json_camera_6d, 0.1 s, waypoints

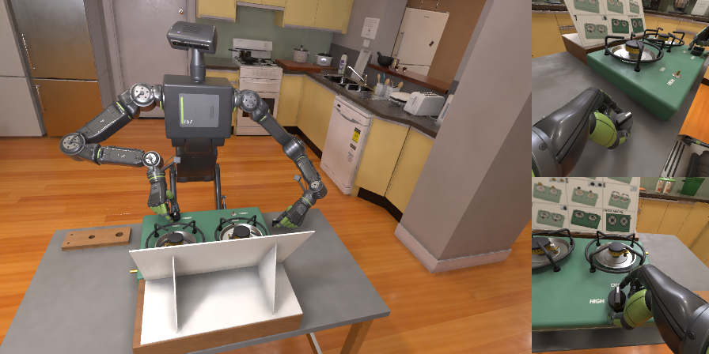R -347 143 1120, 40 82 41, -8 48 -87, 33, tips 15 14 124, 15 79 125, 6 44 71, -10 40 61, -22 39 56. L 49 193 1246, -70 53 47, 22 -47 85, 17, tips 14 -25 124, 15 -68 125, 6 -45 63, -10 -42 56, -22 -42 51. Camera 799, 11 -86 -50
{"right": {"position": [-0.347, 0.143, 1.120], "rotation": [0.912, -0.322, -0.255, -0.075, 0.480, -0.874], "gripper": 0.033, "thumb": [0.015, 0.014, 0.124], "index": [0.015, 0.079, 0.125], "middle": [0.006, 0.044, 0.071], "ring": [-0.010, 0.040, 0.061], "little": [-0.022, 0.039, 0.056]}, "left": {"position": [0.049, 0.193, 1.246], "rotation": [-0.673, -0.709, -0.212, 0.225, -0.469, 0.854], "gripper": 0.017, "thumb": [0.014, -0.025, 0.124], "index": [0.015, -0.068, 0.125], "middle": [0.006, -0.045, 0.063], "ring": [-0.010, -0.042, 0.056], "little": [-0.022, -0.042, 0.051]}}

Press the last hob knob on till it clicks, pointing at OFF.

{"right": {"position": [-0.362, 0.124, 1.098], "rotation": [0.912, -0.322, -0.255, -0.076, 0.479, -0.874], "gripper": 0.051, "thumb": [0.015, 0.000, 0.124], "index": [0.015, 0.094, 0.125], "middle": [0.006, 0.044, 0.073], "ring": [-0.010, 0.040, 0.063], "little": [-0.022, 0.039, 0.058]}, "left": {"position": [0.048, 0.174, 1.234], "rotation": [-0.686, -0.670, -0.284, 0.120, -0.489, 0.864], "gripper": 0.002, "thumb": [0.018, -0.055, 0.114], "index": [0.020, -0.039, 0.114], "middle": [0.006, -0.045, 0.063], "ring": [-0.011, -0.042, 0.057], "little": [-0.022, -0.042, 0.051]}}
